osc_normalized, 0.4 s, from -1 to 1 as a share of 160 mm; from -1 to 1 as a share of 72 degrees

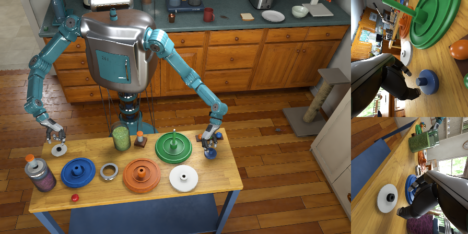R 559 -170 74, 50 6 -86, -13 99 0, 35, tips 15 12 125, 15 81 125, 6 44 74. L 337 637 63, 30 40 -87, -81 59 -1, 25, tips 15 -19 124, 15 -74 125, 6 -44 74. Base. Camera 1230 649 1272, -65 -16 -75, -27 96 3

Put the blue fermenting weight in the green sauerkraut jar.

[0.000, 0.000, 0.000, 0.000, 0.000, 0.000, 0.27, 0.000, 0.000, 0.000, 0.000, 0.000, 0.000, 0.000, 0.000, 0.000, 0.001, 0.000, -0.109, 0.000, 0.000, 0.000, 0.63, 0.001, -0.023, 0.000, 0.002, 0.034, 0.001, 0.000, 0.000, 0.000, 0.000, 0.000, 0.000]
